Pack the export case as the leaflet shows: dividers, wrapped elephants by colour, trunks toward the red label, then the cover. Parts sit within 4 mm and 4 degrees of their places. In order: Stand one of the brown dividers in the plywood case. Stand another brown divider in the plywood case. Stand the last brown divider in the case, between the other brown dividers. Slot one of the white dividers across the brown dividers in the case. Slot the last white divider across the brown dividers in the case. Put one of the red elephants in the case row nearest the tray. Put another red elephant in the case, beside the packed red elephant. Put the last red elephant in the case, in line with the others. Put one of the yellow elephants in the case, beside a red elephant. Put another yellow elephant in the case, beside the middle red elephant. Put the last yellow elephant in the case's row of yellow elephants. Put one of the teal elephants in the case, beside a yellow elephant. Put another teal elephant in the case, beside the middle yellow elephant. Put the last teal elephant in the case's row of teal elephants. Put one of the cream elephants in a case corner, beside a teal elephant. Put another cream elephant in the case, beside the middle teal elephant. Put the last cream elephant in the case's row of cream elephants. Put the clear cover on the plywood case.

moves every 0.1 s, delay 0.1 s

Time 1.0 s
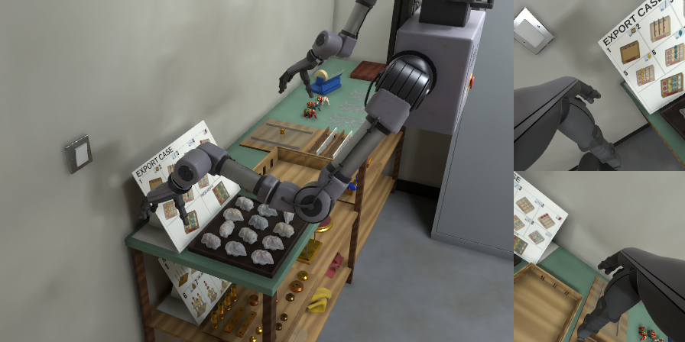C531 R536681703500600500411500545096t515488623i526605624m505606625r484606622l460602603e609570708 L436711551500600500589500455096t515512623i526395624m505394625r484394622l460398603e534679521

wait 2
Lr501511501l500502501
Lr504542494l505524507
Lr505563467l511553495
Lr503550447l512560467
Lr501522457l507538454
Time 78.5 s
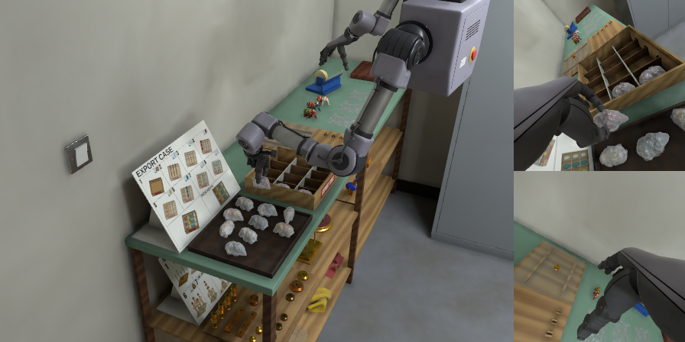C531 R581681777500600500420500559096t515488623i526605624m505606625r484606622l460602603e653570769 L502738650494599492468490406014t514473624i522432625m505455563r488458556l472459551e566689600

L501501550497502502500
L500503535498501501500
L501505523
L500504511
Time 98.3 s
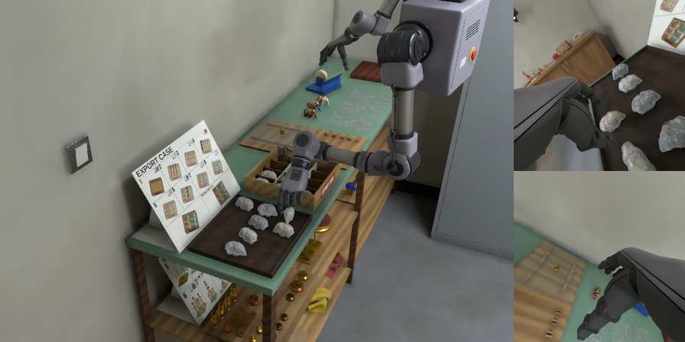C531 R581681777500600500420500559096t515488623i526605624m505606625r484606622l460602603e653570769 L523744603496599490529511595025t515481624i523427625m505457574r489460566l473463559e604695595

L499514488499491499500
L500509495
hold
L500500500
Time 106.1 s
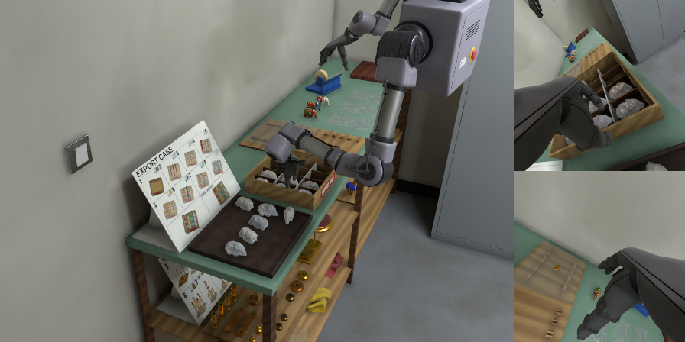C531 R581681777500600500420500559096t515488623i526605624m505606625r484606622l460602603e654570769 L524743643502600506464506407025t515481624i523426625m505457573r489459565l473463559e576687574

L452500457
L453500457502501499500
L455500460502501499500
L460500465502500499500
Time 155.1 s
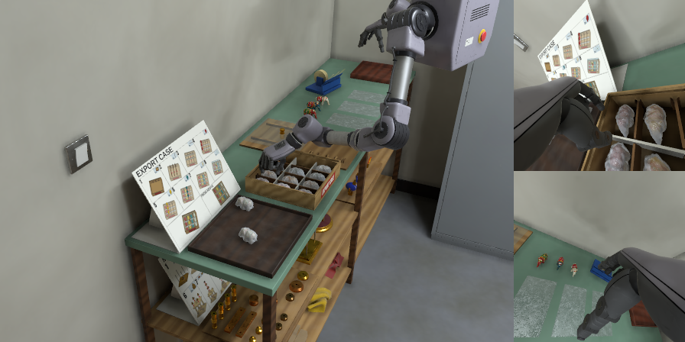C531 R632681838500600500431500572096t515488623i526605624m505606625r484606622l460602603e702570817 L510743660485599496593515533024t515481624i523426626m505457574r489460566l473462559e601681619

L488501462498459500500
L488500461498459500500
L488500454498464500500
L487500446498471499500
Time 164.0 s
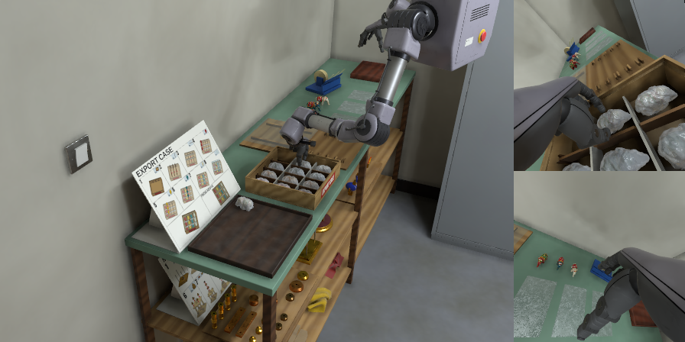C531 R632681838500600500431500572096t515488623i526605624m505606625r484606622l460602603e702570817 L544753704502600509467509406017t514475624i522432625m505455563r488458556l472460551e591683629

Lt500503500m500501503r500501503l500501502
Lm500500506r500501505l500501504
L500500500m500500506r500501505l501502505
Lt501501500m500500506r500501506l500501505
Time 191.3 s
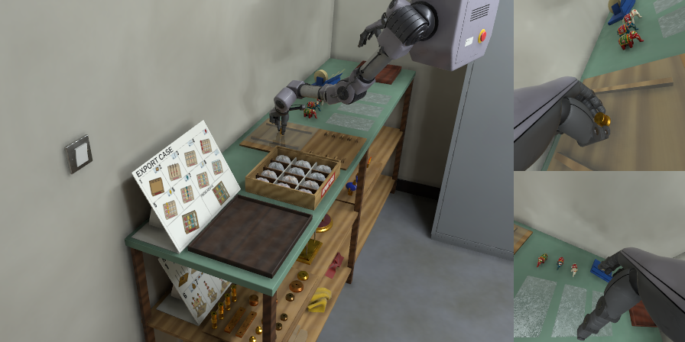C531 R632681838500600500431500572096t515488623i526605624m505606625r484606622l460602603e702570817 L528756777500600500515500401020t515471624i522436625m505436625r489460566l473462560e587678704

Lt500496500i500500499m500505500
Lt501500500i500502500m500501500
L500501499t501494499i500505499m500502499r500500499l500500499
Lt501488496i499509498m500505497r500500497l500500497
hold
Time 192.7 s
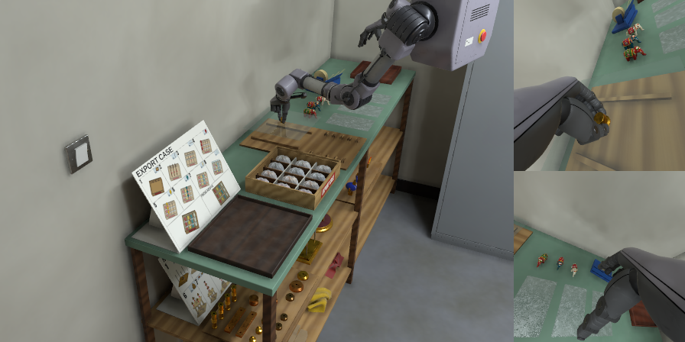C531 R632680839500600500431500572096t515488623i526605624m505606625r484606622l460602603e702570817 L529739773499600501515501401013t514467624i522439626m505440625r488459558l473461552e593685696

L504494445t502484495l500499499
L504498444r500499499l500499499
L504499444499501500500
L504499444
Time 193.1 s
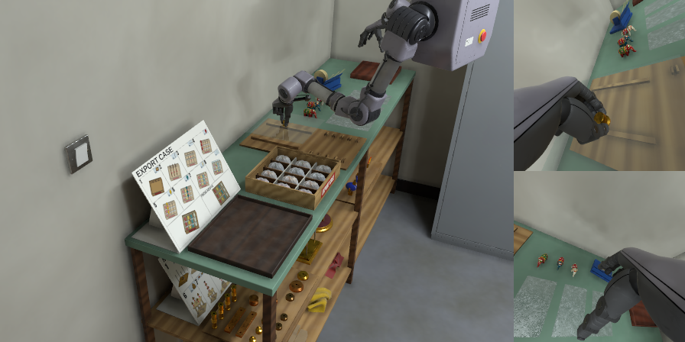C531 R632681838500600500431500572096t515488623i526605624m505606625r484606622l460602603e702570817 L531736750498600500515501401012t515467624i522439626m505440625r488458556l472460551e597692674

L504499443
L504500444500500501500
L504500444
L504500443
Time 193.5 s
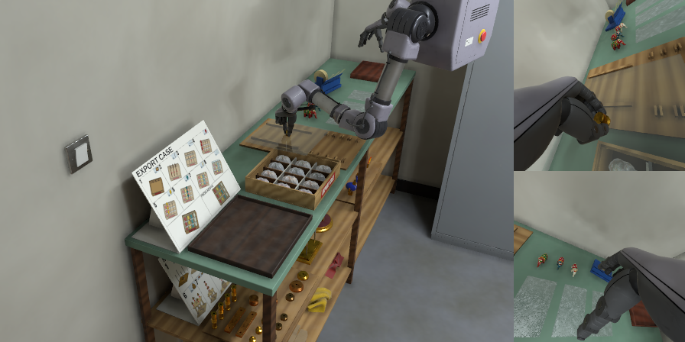C531 R632681838500600500431500572096t515488623i526605624m505606625r484606622l460602603e702570818 L533736726497600500515500401012t515467624i522439626m505440625r488457556l472460551e597691646

L503499445
L504499445500500500500
L504500444
L504501445500501500500
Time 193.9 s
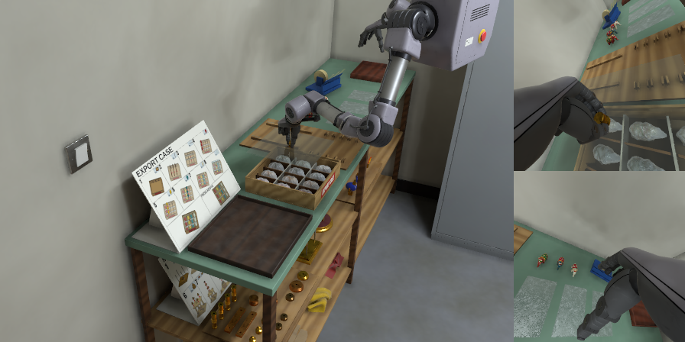C531 R632681838500600500431500572096t515488623i526605624m505606625r484606622l460602603e702570818 L534736702496600500515500401012t515467624i522439626m505440625r488457556l472460551e591675616

L504503447
L503507459500500501500
L502513473
L501513489500500500500
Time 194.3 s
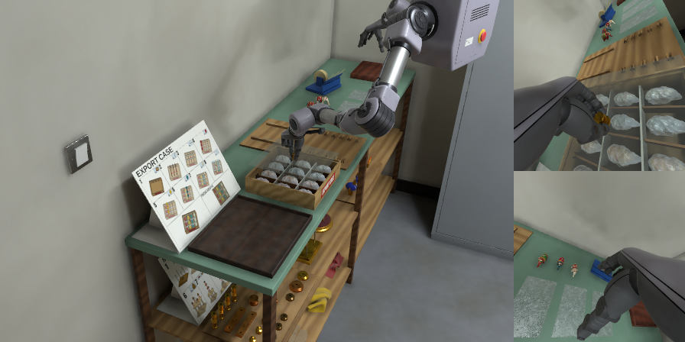C531 R632681838500600500431500572096t515488623i526605624m505606625r484606622l460602603e702570817 L536739682495600500514501401012t514467624i522439626m505440625r488457556l472460551e586657600

L500506497
hold
hold
hold
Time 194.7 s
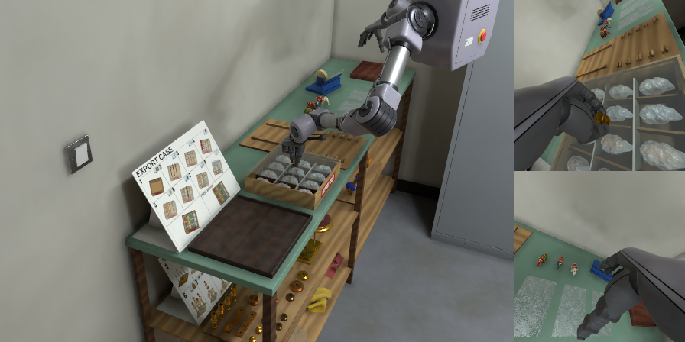C531 R632681838500600500431500572096t515488623i526605624m505606625r484606622l460602603e702570817 L536742680496600500514500401012t514467624i522439626m505440625r488457556l472460551e587658600

hold
L498501500500500498500
L497504500500499496500
L497504500500499496500
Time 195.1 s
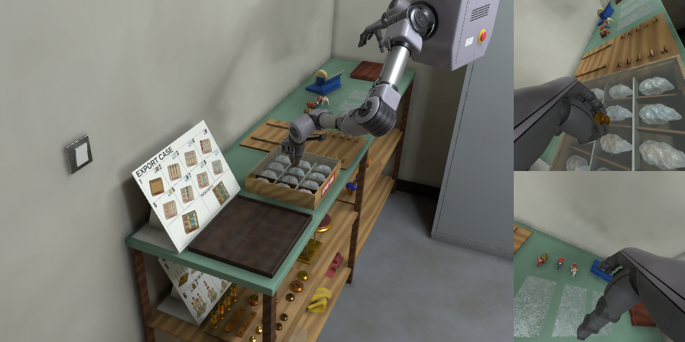C531 R632681838500600500431500572096t515488623i526605624m505606625r484606622l460602603e702570817 L536743680498600500514500401012t514467624i522439626m505440625r488457556l472460551e586659601

L499504501
L500504500
L500504500
L499502501
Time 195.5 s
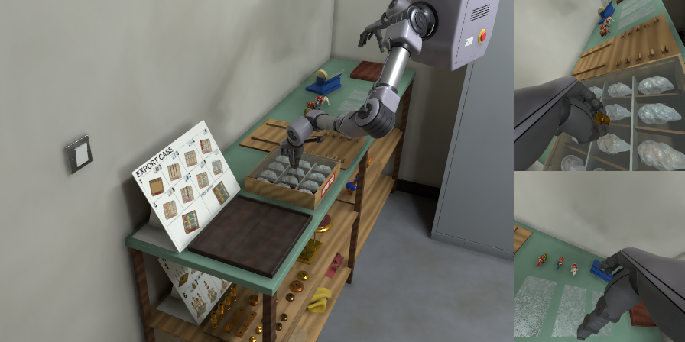C531 R632681838500600500431500572096t515488623i526605624m505606625r484606622l460602603e702570817 L536745680500600500515500401012t514467624i522439626m505440625r488457556l472460551e587662603

L498501504
L498500505
L498500504
L499500502501500501500
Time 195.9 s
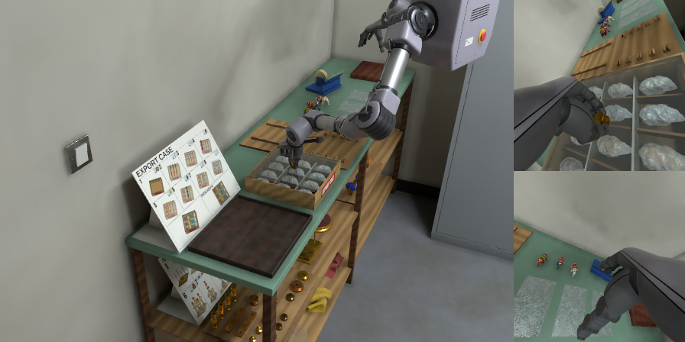C531 R632681838500600500431500572096t515488623i526605624m505606625r484606622l460602603e702570817 L535746682500600500515500401012t514467624i522439626m505440625r488457556l472460551e588664605

L499502500502500501500
L500503499502500501500t503484495i499511496
L500504498502500501500
L500503498
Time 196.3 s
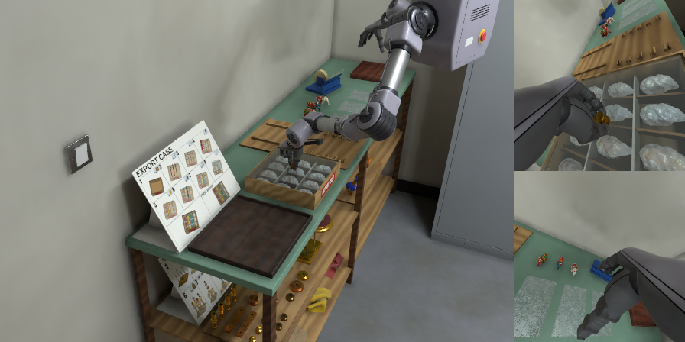C531 R632681838500600500431500572096t515488623i526605624m505606625r484606622l460602603e702570817 L535747682499600503514503401012t515467624i522439626m505440625r488457556l472460551e589665605

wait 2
L500501499t501492498i500505499m500503499
Lt499500500i500501500m500501500
Lt500501500i500499500m500499500
Lm500499500
Lt500501500i500499500m500499500
Lt500502500m500499500
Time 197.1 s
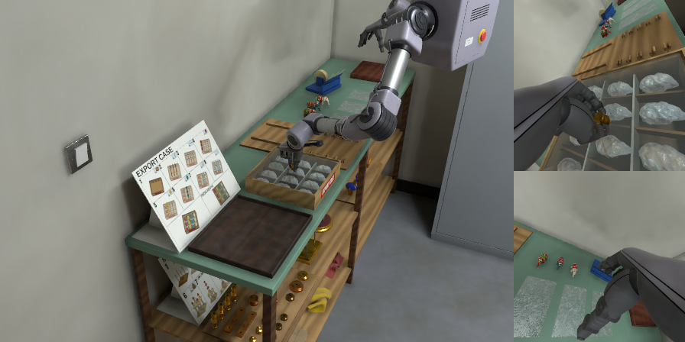C531 R632681838500600500431500572096t515488623i526605624m505606625r484606622l460602603e702570817 L535748682499600503515503401016t515468624i522437626m505438625r488457556l472460551e589665605

Lt500506500i500495500m500495500
Lt500511500i501491499m500490500r500502505l500501504
Lt500513500r500501505l501503505
Lt500511500i500496499m500495500r500501505l501502506
Lt500508500i500499500r500501506l500501505
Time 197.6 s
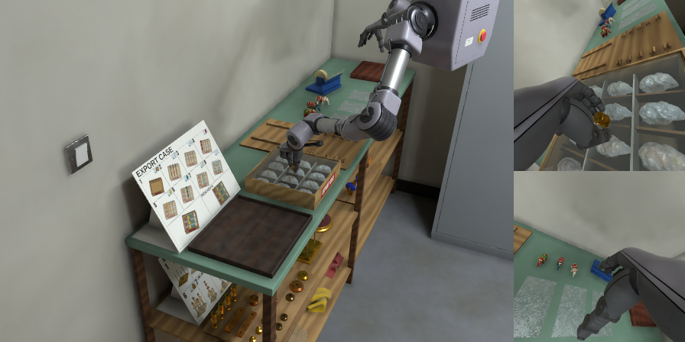C531 R632681838500600500431500572096t515488623i526605624m505606625r484606622l460602603e702570817 L535748682499600503515503401036t515479624i523428625m505429625r488459561l473462556e589665605

hold
L500497500t500502500l500500502
L500490500t500500501
L499481500t500496501i500501500r500500501
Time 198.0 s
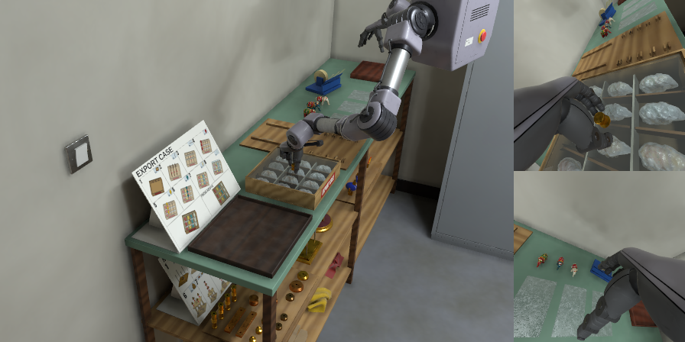C531 R632681838500600500431500572096t515488623i526605624m505606625r484606622l460602603e702570817 L535746682499600503515503401040t515483624i523428625m505429625r489460565l473462559e588663604

L500472500t500495500
L500467500t500495500
L500466500
L500470500
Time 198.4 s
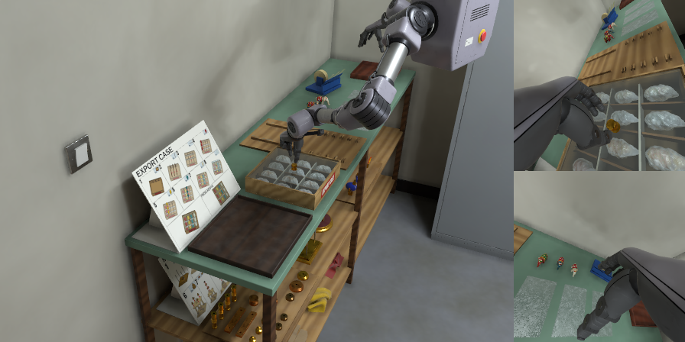C531 R632681838500600500431500572096t515488623i526605624m505606625r484606622l460602603e702570818 L535733681498600503515503401034t515478624i523429625m505429625r489460566l473462559e577645597

L500478500
L501488501
L501495501
hold
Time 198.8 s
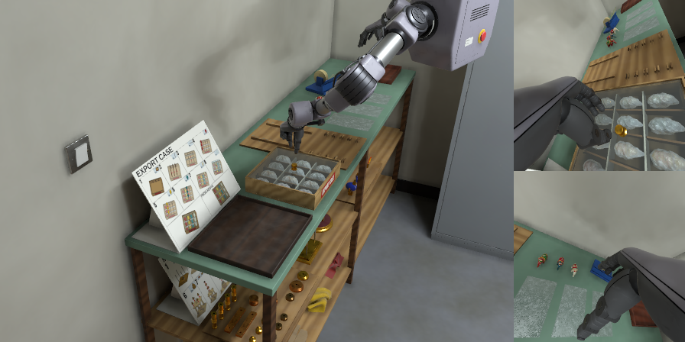C531 R632681838500600500431500572096t515488623i526605624m505606625r484606622l460602603e702570817 L535727682499600503515503401033t515477624i523429625m505429625r489460566l473462559e568632597

hold
hold
hold
hold
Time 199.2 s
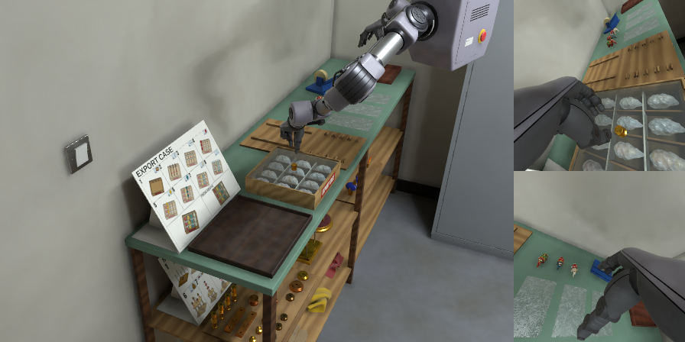C531 R632681838500600500431500572096t515488623i526605624m505606625r484606622l460602603e702570817 L535727682499600503514503401033t515477624i523429625m505429625r489460566l473462559e568631597

hold
hold
hold
hold
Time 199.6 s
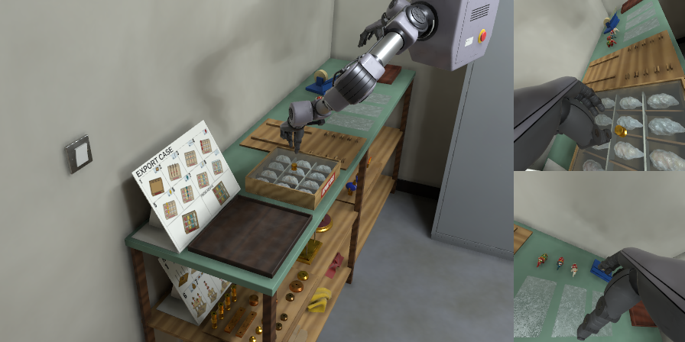C531 R632681838500600500431500572096t515488623i526605624m505606625r484606622l460602603e702570817 L535727682499600503514503401033t515477624i523429625m505429625r489460566l473462559e568631597

done
